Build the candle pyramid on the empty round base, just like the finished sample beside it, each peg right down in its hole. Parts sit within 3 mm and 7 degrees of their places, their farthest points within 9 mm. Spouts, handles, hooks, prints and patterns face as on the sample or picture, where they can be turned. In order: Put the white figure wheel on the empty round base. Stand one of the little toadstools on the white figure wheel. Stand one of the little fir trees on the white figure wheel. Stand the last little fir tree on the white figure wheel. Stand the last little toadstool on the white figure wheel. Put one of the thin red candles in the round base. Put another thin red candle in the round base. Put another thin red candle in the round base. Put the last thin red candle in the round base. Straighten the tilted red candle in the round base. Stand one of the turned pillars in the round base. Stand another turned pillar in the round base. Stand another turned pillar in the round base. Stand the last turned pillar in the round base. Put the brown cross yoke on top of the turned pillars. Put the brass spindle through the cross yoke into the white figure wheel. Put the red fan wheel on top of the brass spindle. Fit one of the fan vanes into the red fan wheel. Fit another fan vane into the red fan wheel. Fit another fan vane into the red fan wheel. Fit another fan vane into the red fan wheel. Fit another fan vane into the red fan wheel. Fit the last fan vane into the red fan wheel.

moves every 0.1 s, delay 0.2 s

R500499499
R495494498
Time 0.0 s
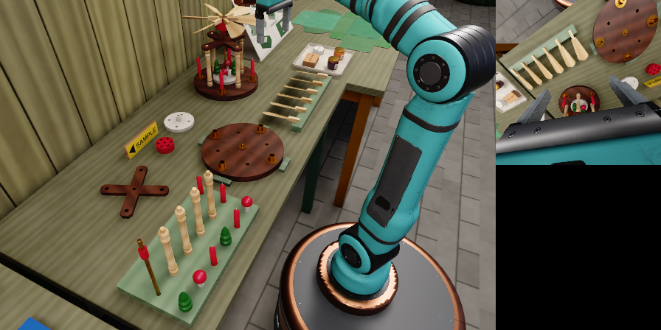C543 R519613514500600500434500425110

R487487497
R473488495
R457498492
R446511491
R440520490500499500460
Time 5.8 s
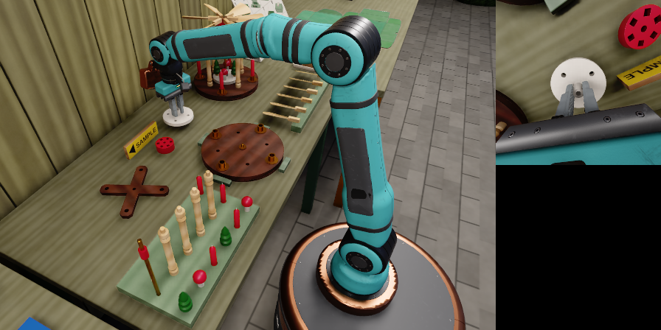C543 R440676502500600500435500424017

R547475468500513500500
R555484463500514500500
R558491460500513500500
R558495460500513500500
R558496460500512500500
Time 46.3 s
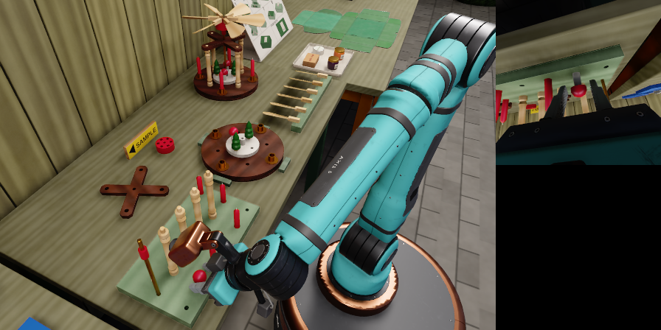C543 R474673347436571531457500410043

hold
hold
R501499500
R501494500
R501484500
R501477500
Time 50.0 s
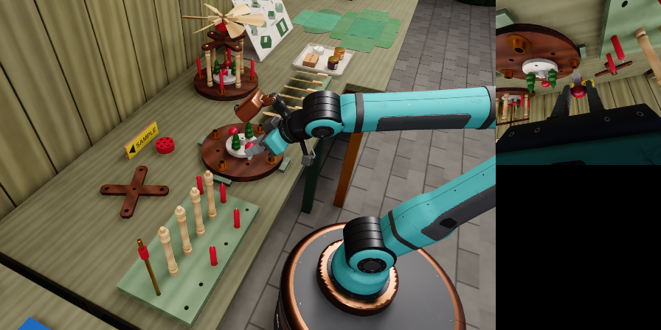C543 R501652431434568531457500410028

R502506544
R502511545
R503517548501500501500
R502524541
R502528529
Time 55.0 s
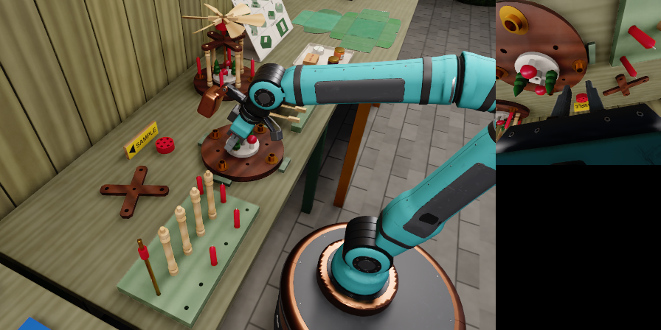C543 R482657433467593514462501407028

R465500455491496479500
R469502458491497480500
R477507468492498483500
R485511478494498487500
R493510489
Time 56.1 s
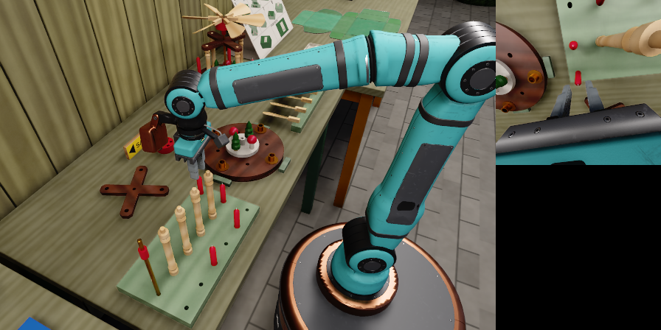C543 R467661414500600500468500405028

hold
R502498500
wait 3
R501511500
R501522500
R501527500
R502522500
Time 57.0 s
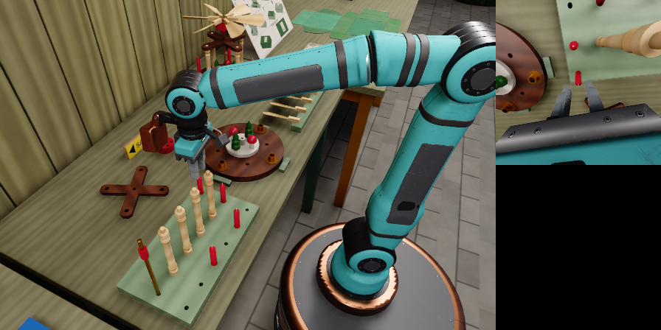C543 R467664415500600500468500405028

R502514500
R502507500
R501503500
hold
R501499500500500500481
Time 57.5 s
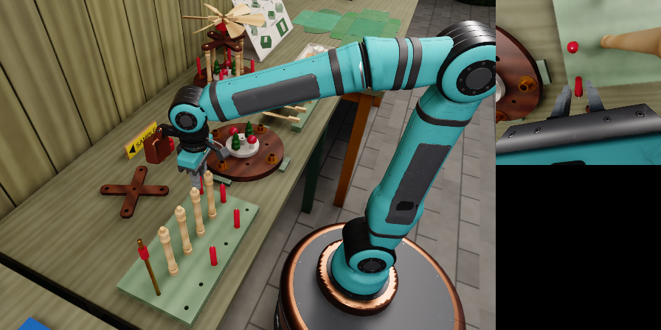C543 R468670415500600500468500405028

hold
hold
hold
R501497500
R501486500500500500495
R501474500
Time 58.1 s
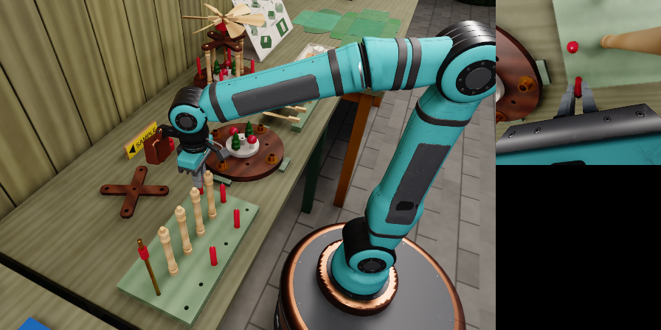C543 R468670415500600500468500405013

R501467500
R501469500500500500504
R501479500
hold
hold
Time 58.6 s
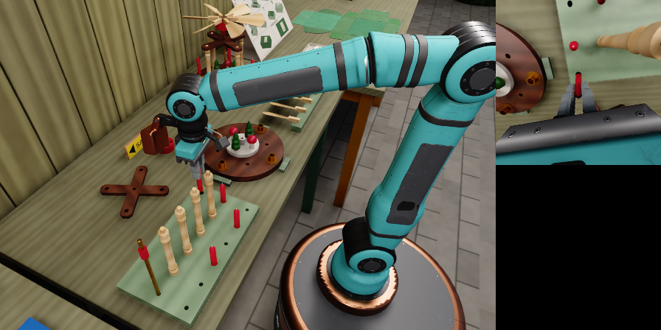C543 R468660415500600500468500405013

hold
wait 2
R503493514
R504488530
R505486547
R505489556
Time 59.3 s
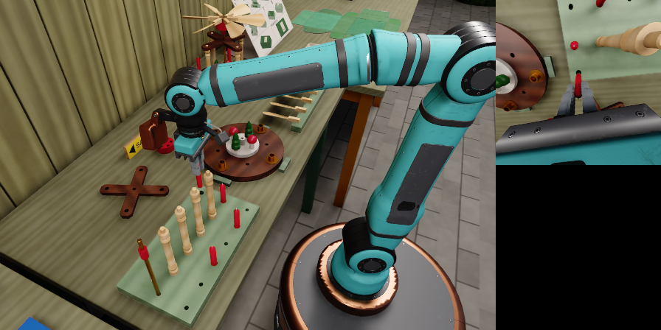C543 R468658417500600500468500405013

R506492561
R507494563
R507495563
R507496563
R506497563
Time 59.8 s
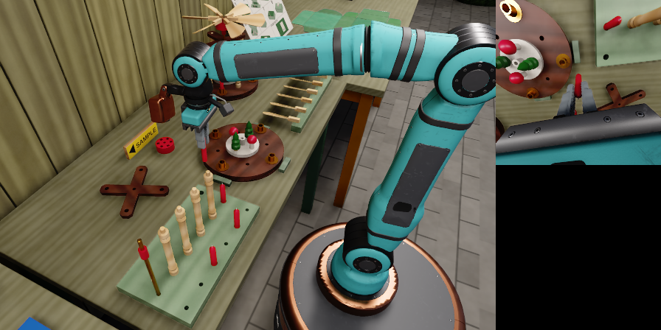C543 R470654441500600499467499405013

R506499562
R506500560
R506502555
R505508542
R503512528
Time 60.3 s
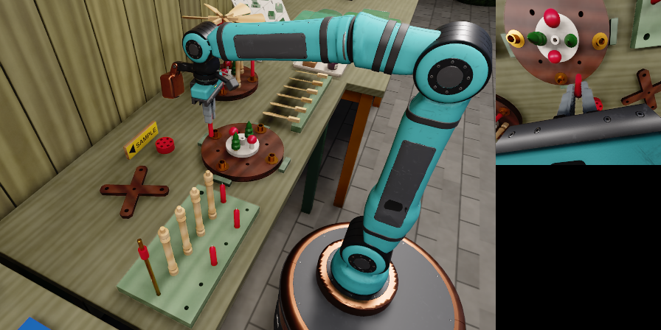C543 R472654468500600499467499405013

R502510514
R501505505
hold
hold
hold
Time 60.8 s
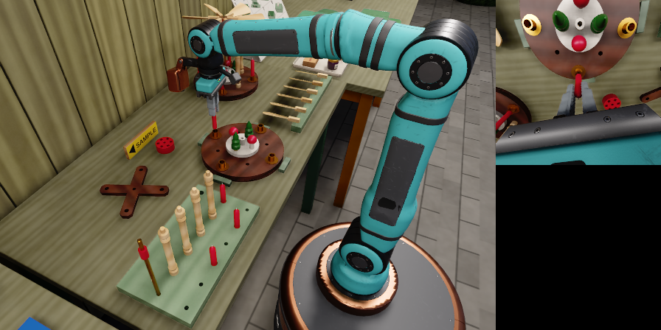C543 R473658478500600500468500405013

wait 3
R502502500
R502505500
R502508500
R501509499
R501511499
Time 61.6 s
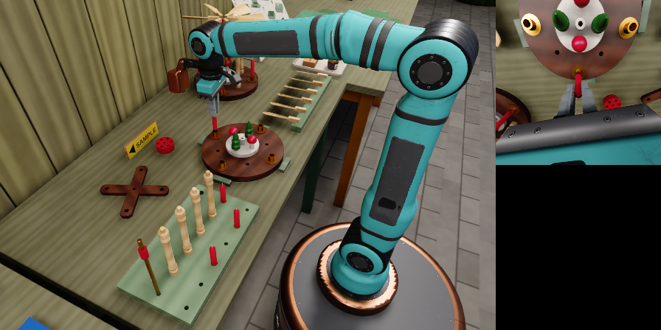C543 R474659478500600500468500405013

R501512499
R501514500
R501515500
R501513500
hold
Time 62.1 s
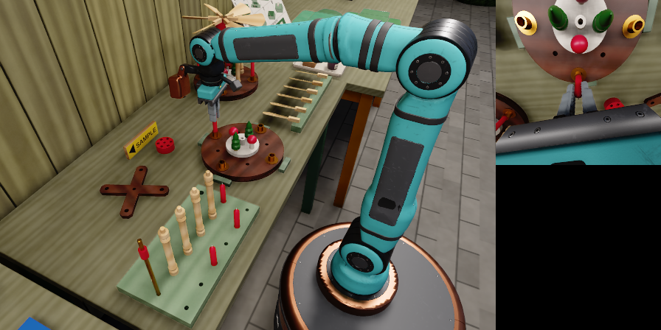C543 R474665478500600500468500405013

hold
R501502500
R501499500
hold
R501499500500500500510
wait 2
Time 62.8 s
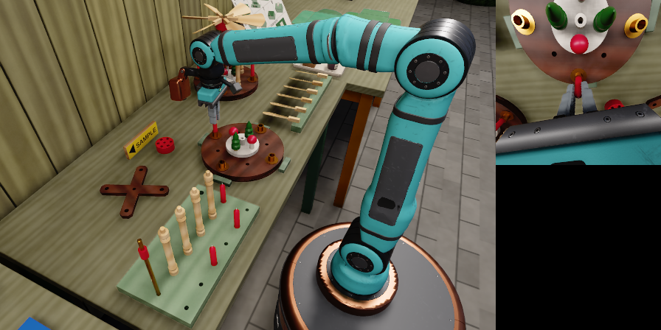C543 R473665478500600500468500405013

hold
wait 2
R501487499
R501476499
R501469500
R500472500
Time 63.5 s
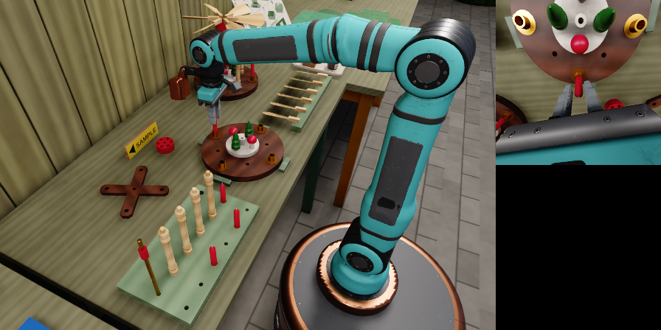C543 R474662478500600500468500405023

R500482500
R500491500
hold
hold
hold
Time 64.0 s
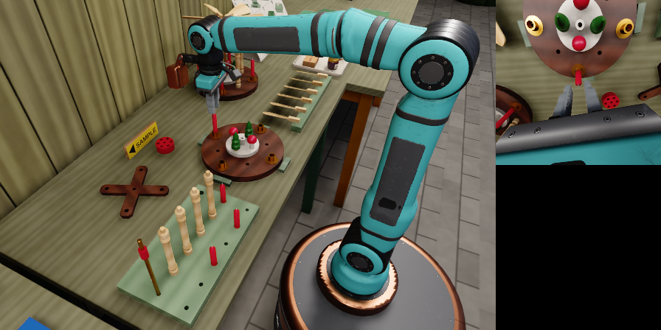C543 R473655478500600500468500405023

R501499499500500500477
hold
hold
hold
hold
hold
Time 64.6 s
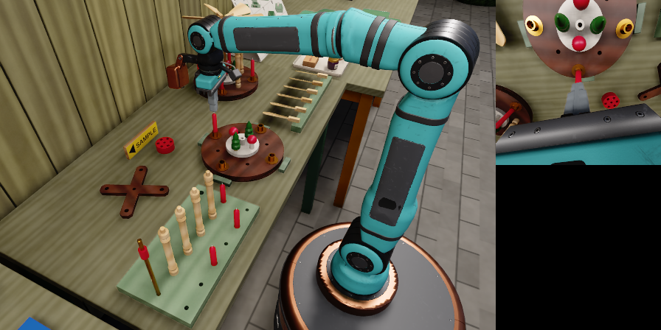C543 R473655478500600500468500405000

R501501500
R501505500
R501509500
R501510500
R501511500
R501511500
R501512499
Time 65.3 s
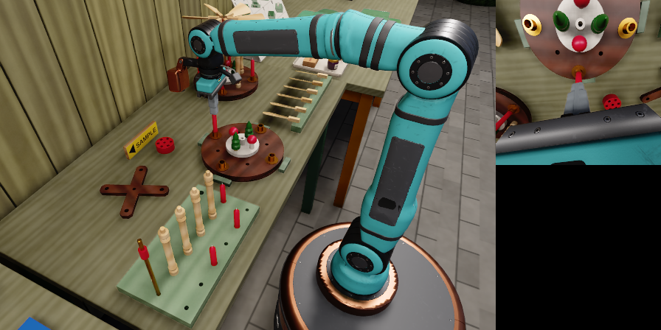C543 R473658478500600500468500405000

hold
R500512500
hold
R501512500
hold
R501505499
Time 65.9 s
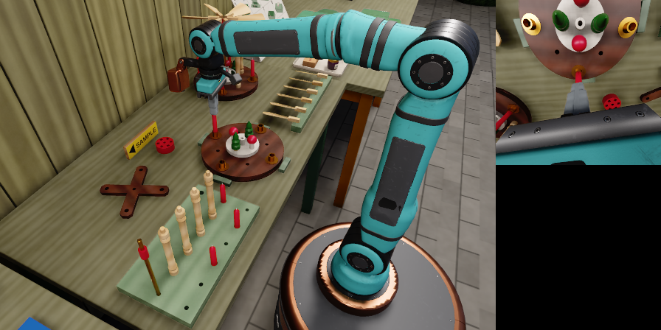C543 R473658478499600500468500405000

R501493500
R501483496501499501500
R502478490502496505500
R504479480503492510500
R505488470504488513500
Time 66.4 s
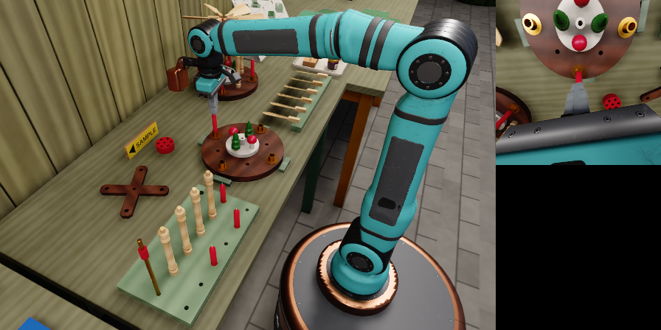C543 R473656477499600500468500405000

R506494462504486515500
R506499456503485516500
R507501454502485517528
R507502452501485517500
R508503451500485517500
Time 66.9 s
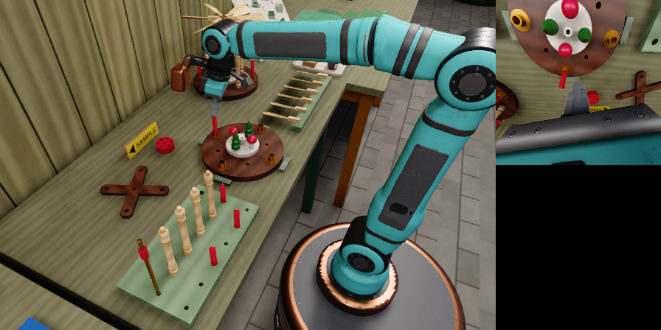C543 R475652461476597503488500401001

R508503450499485517500
R508503450499484517500
R508502450498484517500
R508502449497485517500
R508503449496485517500
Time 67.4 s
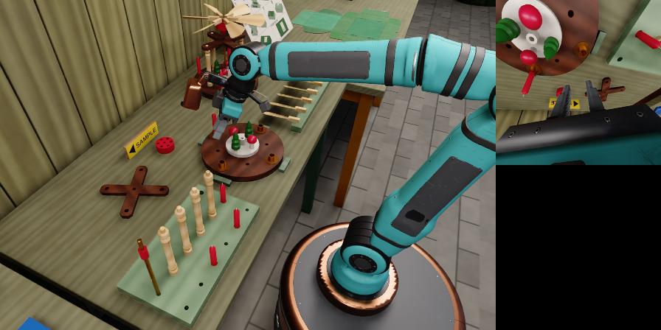C543 R478653442455589496509501400028

R508503449495485517500
R508504450495484517500
R508504452494485516500
R508506454494485516500
R507509461494487513500
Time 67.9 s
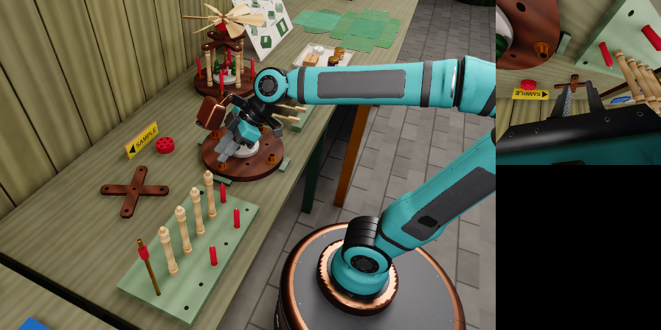C543 R481655420437575479532501405028

R505512472495489510500
R503512484496493506500
hold
hold
hold
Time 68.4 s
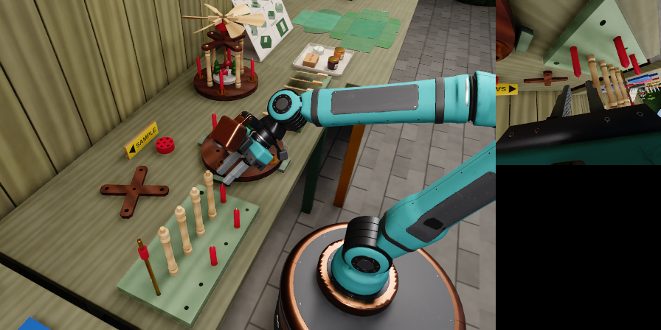C543 R483660407431562464546501411028

hold
hold
R500499499
R500500499
hold
R500500499
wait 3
R500511500
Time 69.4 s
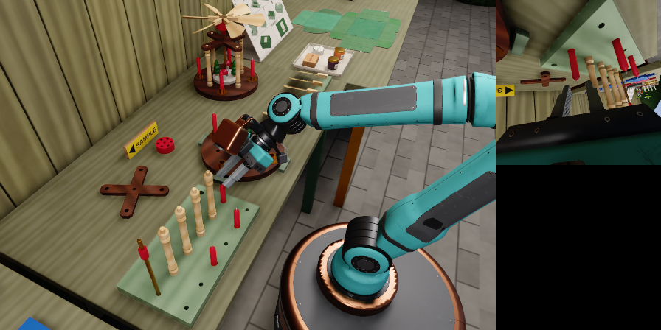C543 R483660407431562463547500412028

R500522500
R500527500
R500523499
R501514499
R501508499
R501503500
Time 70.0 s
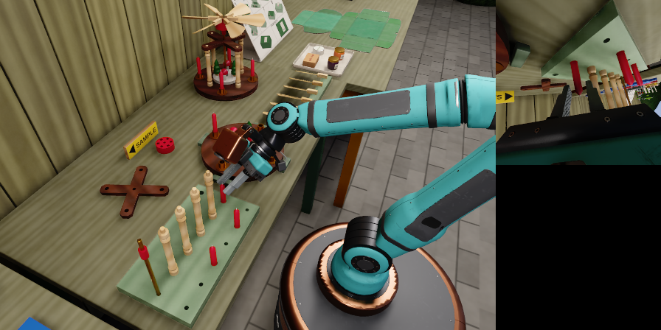C543 R483669407431562463547500412028

hold
hold
R500499500500500501481
hold
hold
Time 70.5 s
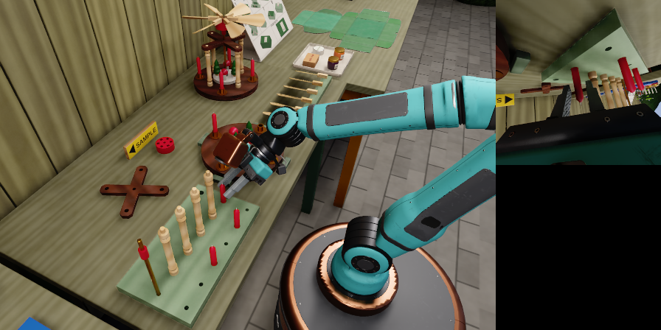C543 R483670407431562463547500412028

hold
R500497499
R500487499500500500495
R501475499500500500504
R501468500
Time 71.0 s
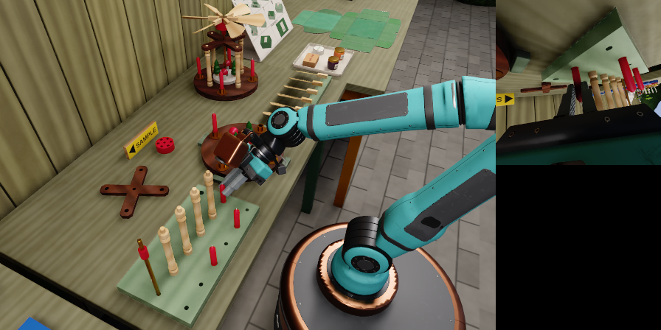C543 R483668407430561463547500412013

R501469500
R500479500
hold
hold
hold
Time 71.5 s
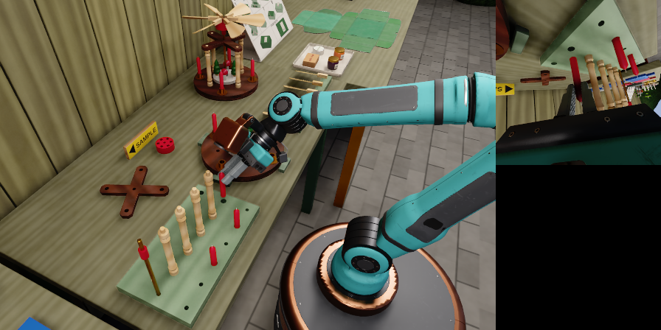C543 R483659407430561463547500412013

hold
hold
R504486509
R508473520
R513467535
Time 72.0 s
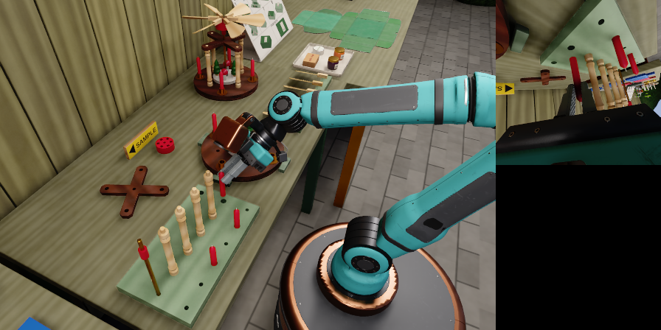C543 R483658407430561463547500412012

R516471546500500499504
R518478554
R519483558
R520487560500500500507
R521488562
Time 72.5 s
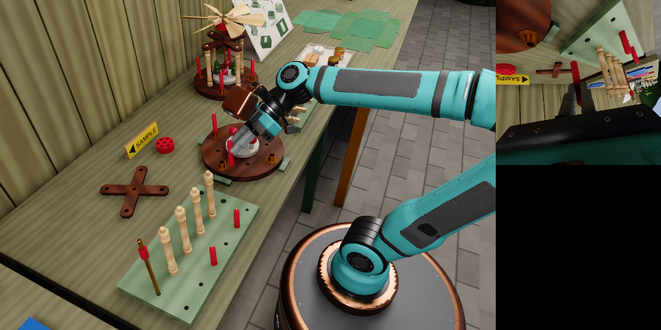C543 R490646427430561463547500412009

R522488564
R522488566
R522490566
R522491567
R522497566
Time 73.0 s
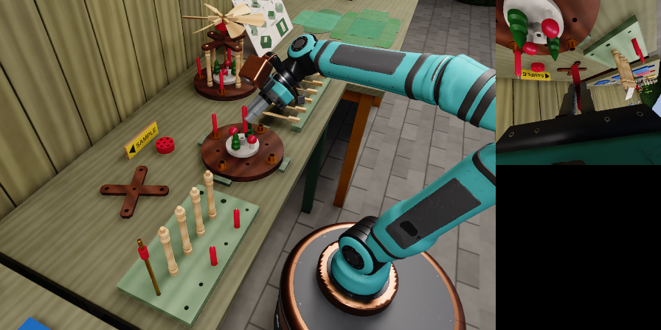C543 R499641454430561463547500412009

R522505565
R520519557
R517533547
R511542531
R506542517
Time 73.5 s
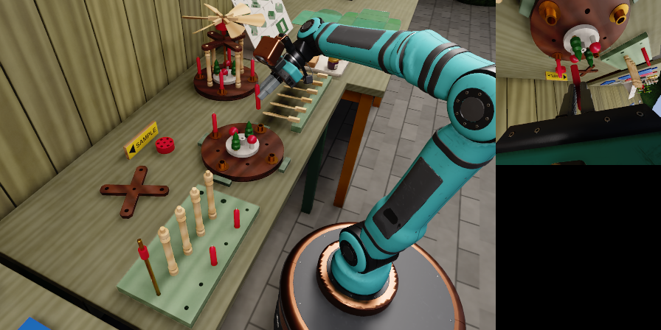C543 R508645480430561463547500412009

R503531506
R502517501501500499504
hold
hold
hold
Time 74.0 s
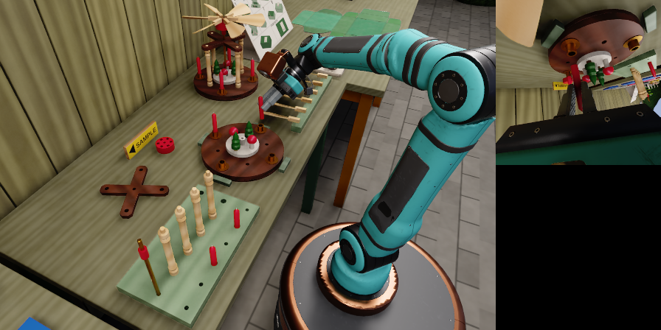C543 R510658485431562463547500412013

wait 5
R500503499498500503500
R500508500497501506500
R501511500496501508500
R501510500497500507500
R501506500498500504500
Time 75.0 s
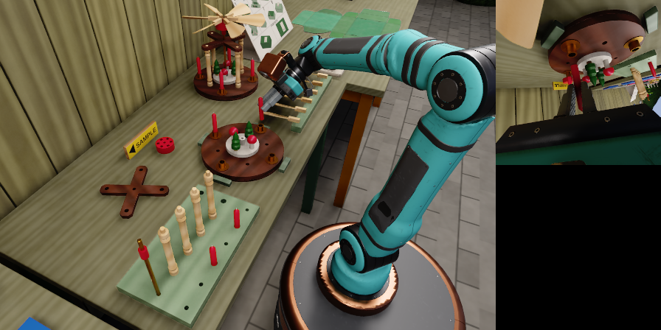C543 R510660485427557462546500411013

hold
hold
hold
hold
hold
hold
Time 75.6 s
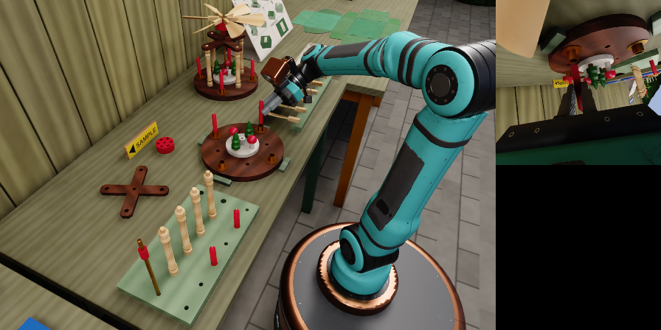C543 R510662485425554461546500411013

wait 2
R500503498
R500508498
R500512498
R500514499
R500516500
R500518500
R500515499500500500500
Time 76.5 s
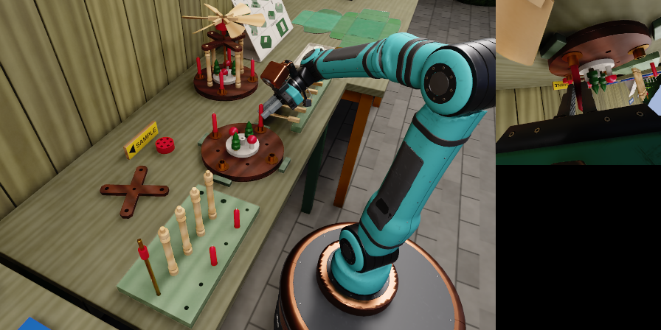C543 R510666485425553461547500411013

hold
hold
hold
R500502499501500498504
R500500499501500499510
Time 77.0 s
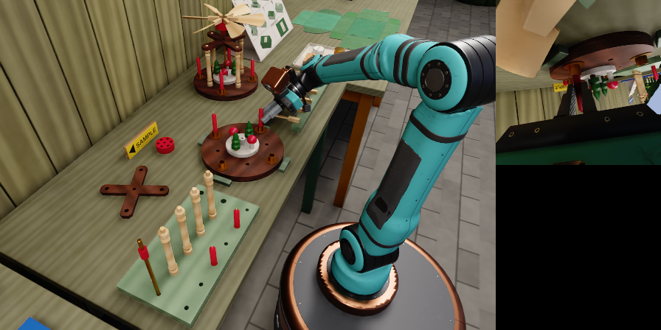C543 R510669485424552460547500411013

R500499499
R501495499
R501484499
R501473499
R501463499
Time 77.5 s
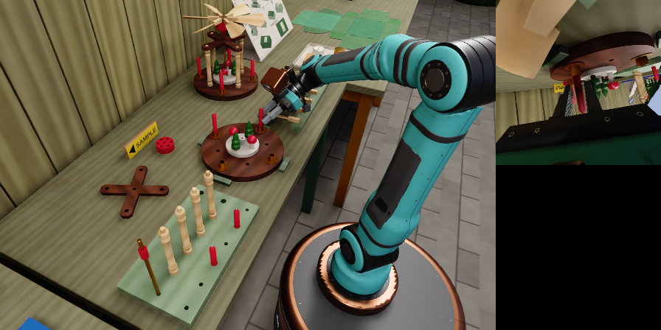C543 R510669485425553461547500411023

R500460499
R500459497500501499500
R499461492500502499500
R497467478501505498500
R494475463502508497500
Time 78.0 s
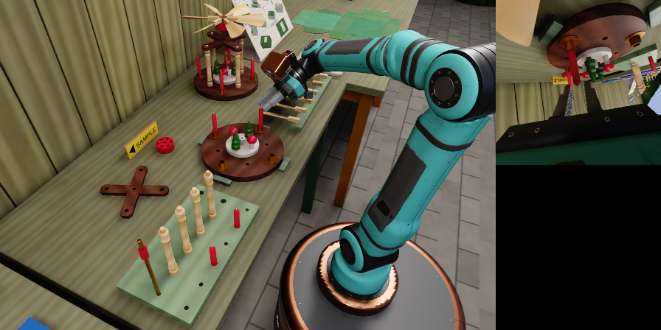C543 R510654485425554461546500411023

R491485449502509497500
R490493441502510497500
R490501438501509497500
R490504437501509497505
R491506438501508497500
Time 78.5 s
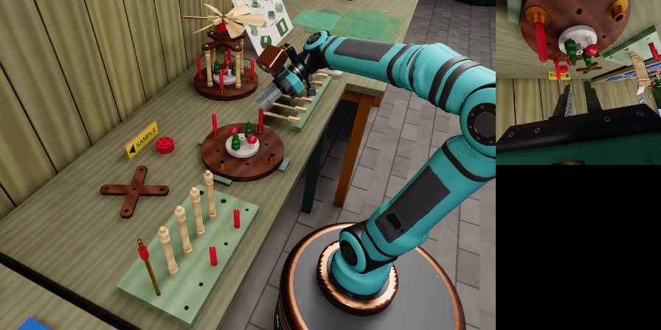C543 R506646464424558472534500406023

R491506439501508497500
R492506443501508497500
R493505448501507498500
R493504453501506498500
R494504457500506498500
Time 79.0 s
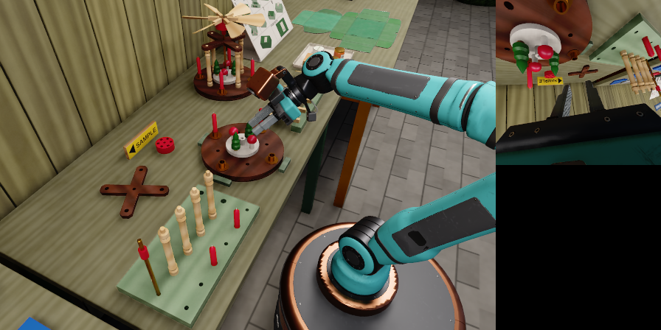C543 R502649440424562482523500403028

R494504461500505498500
R494504463500505498500
R494505464500505498500
R494504465500505498500
R494504465500504498500
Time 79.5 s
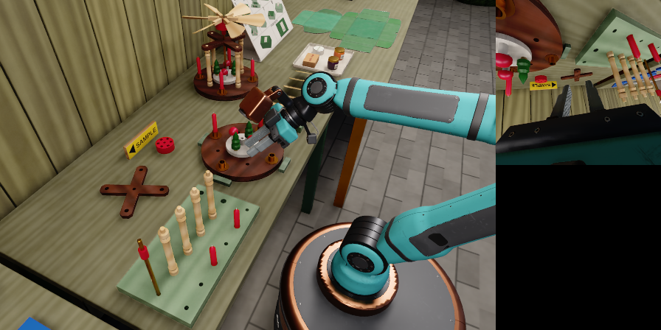C543 R499651423425565489515500401028

R494503466500504499500
R494504465500504499500
R494504465500504499500
R494505465500504498500
R494505465500504498500
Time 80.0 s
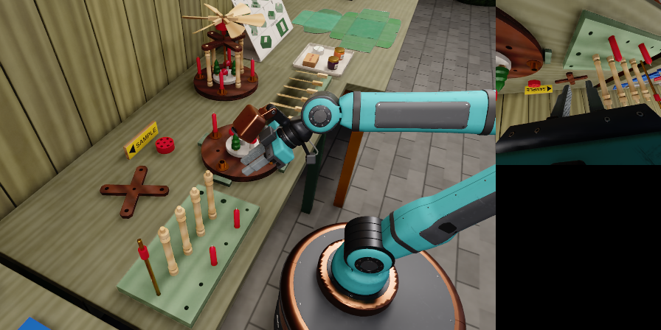C543 R496653408426567495508500400028

R494506464499505498500
R493507463499505498500
R494510465499505498500
R495515472500505498500
R497515480
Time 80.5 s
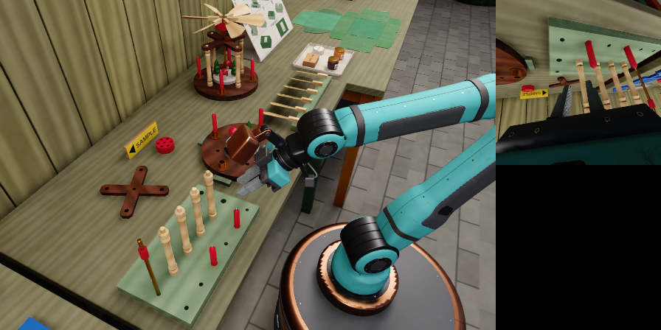C543 R494655393428569500500500400028

R498511489500502499500
hold
hold
hold
hold
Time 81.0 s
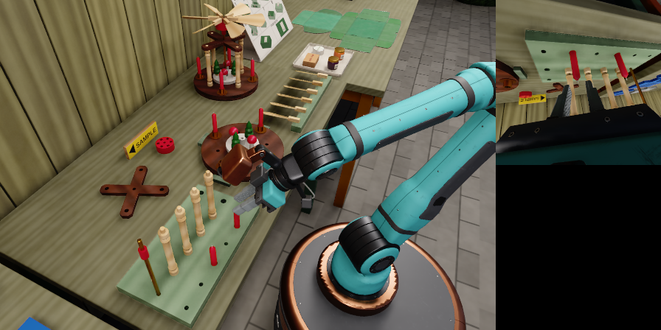C543 R493660386429570503496500400028

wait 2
R500511499
R499522500
R498528500
R498523499
R499515499
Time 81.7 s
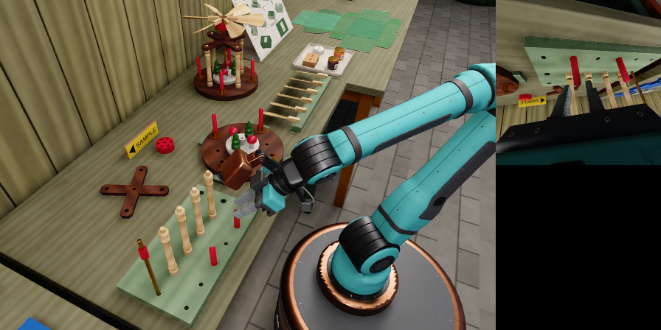C543 R492666386429570503497500400028

R500508499
hold
hold
hold
R500500499500500500481
